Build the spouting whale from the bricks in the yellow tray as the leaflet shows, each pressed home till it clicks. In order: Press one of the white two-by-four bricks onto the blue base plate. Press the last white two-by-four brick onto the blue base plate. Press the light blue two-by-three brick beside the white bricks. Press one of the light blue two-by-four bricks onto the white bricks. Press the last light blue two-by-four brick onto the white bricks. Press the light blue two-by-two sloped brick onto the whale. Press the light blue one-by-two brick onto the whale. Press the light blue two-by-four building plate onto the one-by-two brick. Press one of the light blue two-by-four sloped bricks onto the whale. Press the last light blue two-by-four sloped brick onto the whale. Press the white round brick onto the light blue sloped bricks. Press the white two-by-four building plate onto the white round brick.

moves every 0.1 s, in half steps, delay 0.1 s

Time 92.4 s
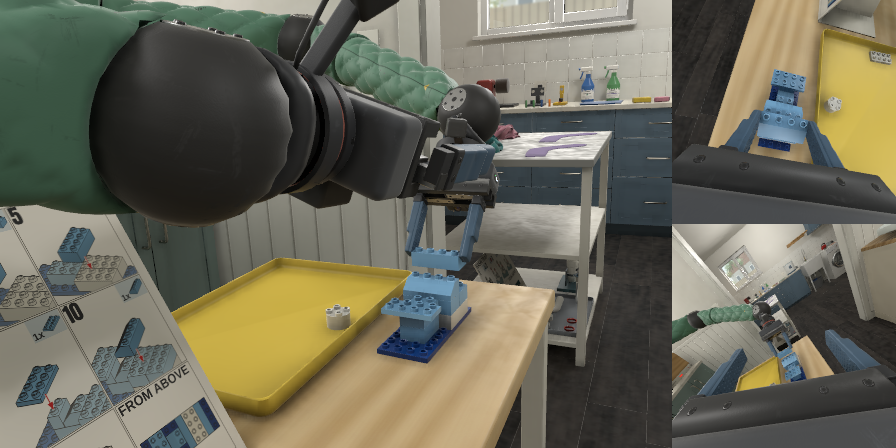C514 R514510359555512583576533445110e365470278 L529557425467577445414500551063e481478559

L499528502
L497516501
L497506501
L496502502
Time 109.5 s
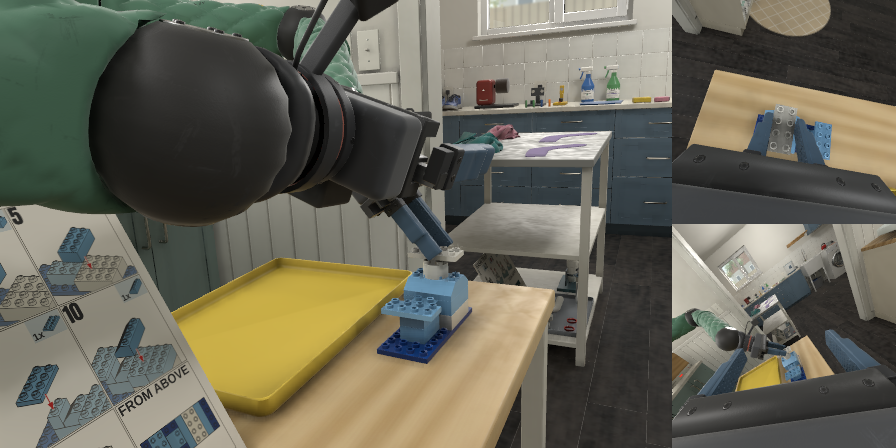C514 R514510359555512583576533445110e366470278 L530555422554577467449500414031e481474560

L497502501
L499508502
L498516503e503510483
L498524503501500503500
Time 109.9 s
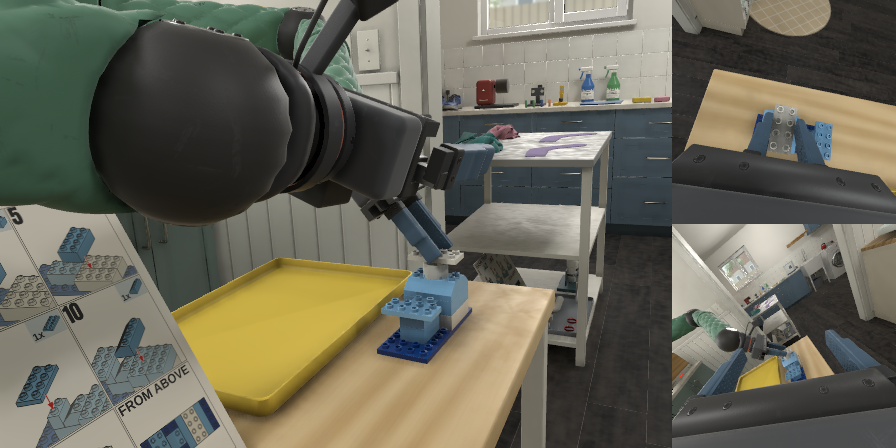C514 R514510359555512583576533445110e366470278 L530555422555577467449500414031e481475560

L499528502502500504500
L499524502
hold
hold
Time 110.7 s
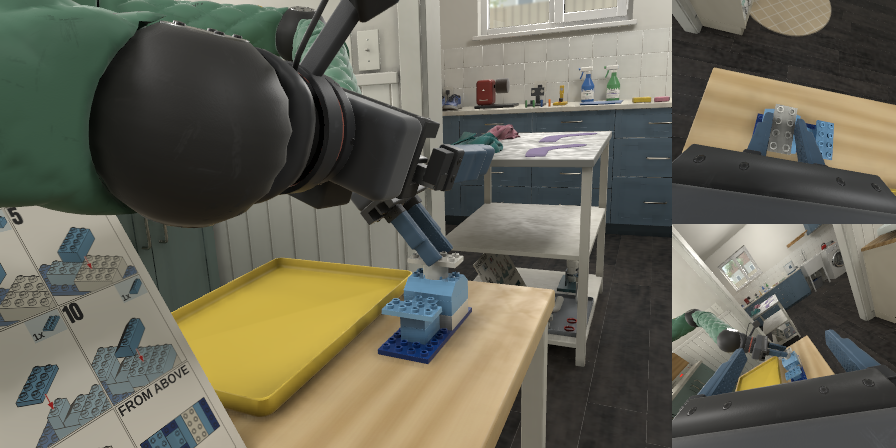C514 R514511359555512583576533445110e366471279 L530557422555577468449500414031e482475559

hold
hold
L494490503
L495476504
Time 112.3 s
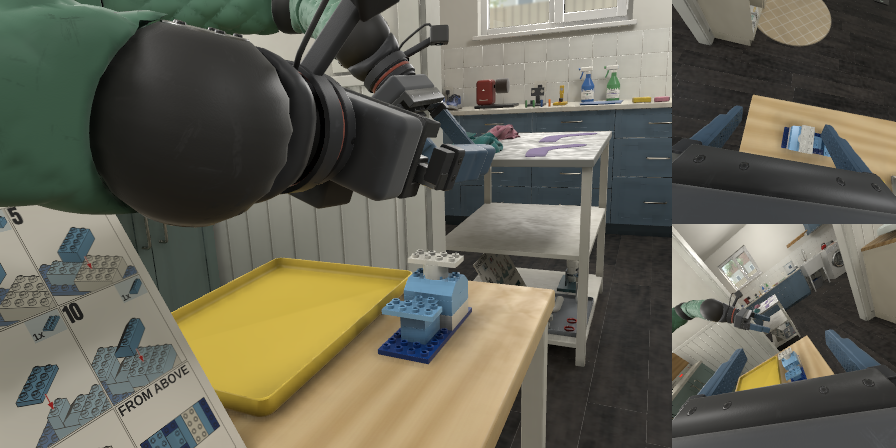C514 R514511359555512583576533445110e365470278 L539528438555577467449500414110e477457576

hold
hold
hold
hold
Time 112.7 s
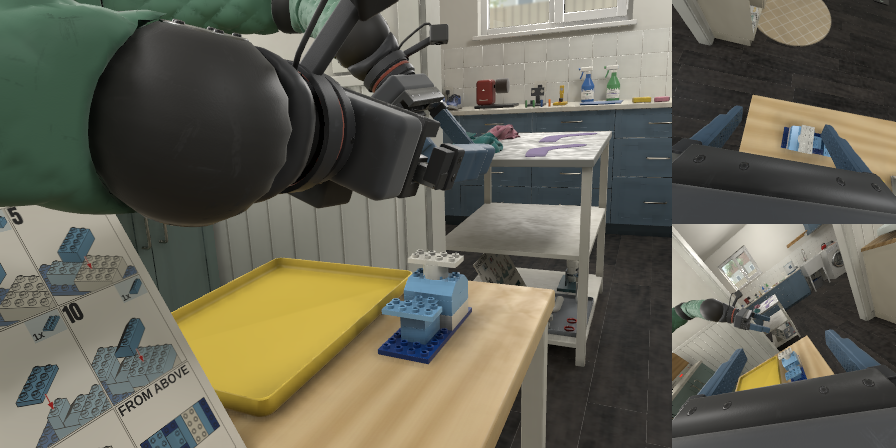C514 R514510359555512583576533445110e365470278 L539528438555577467449500414110e477457576

hold
hold
hold
hold
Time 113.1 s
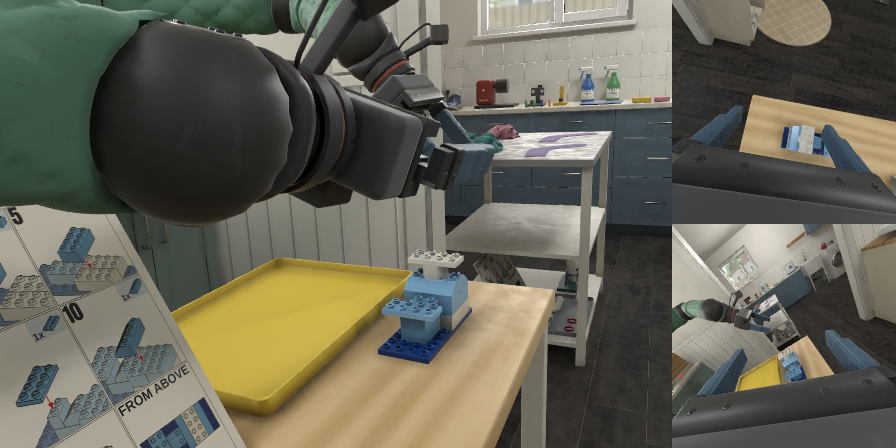C514 R514510359555512583576533445110e365470278 L539528438555577467449500414110e477457576

done
